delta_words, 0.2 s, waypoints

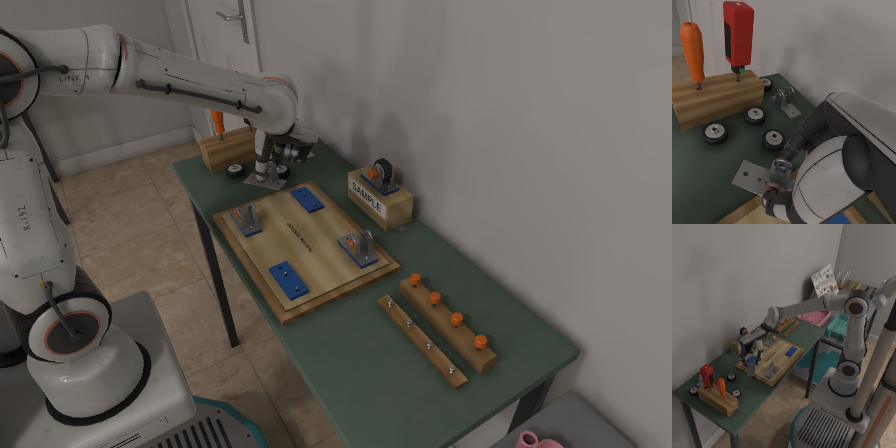R -173 568 926, -34 93 14, 39 0 92, 23, tips 21 35 177, 21 95 178, 9 64 89, -14 61 79, -31 60 72. Base. Camera 665, -2 62 78, 100 3 0

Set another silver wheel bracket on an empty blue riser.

R right 31 up 5 near 11 cw 13 close 15t502526493i504475492m500499500r500500500l501499500 B500500500
